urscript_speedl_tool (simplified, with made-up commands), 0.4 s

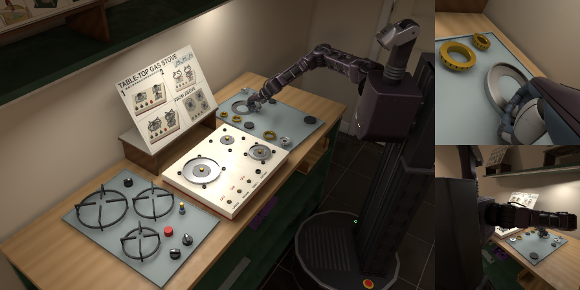R 176 1065 1554, -1 100 0, -80 -1 61, 0, tips 15 32 90, 16 43 91, 6 37 55, -8 33 50, -18 33 45. Base. Camera 1873, 0 64 77, 100 0 0

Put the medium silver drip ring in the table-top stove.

speedl(in_tool([0.000, 0.000, -0.049, 0.00, 0.00, 0.00]), a=5)
rq_move(255)
set_thumb([0.000, 0.000, 0.000])
set_index([0.000, 0.000, 0.000])
set_middle([0.000, 0.003, -0.004])
set_ring([-0.002, 0.002, -0.004])
set_little([0.000, 0.003, -0.001])
set_base([0.000, 0.000, 0.000])
